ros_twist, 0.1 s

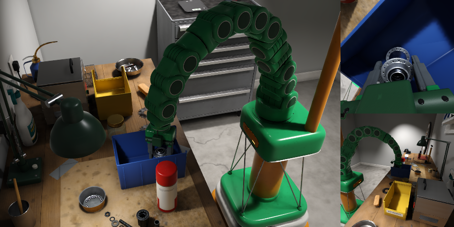R 638 240 55, 4 7 -100, 87 -50 0, 55. Camera 812 1074 898, -19 -77 -61, -97 25 -1

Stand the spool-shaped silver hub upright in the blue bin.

twist: {linear: {x: 0.001, y: 0.001, z: -0.009}, angular: {x: 0.00, y: 0.00, z: 0.00}}
gripper: {position: 0.074}
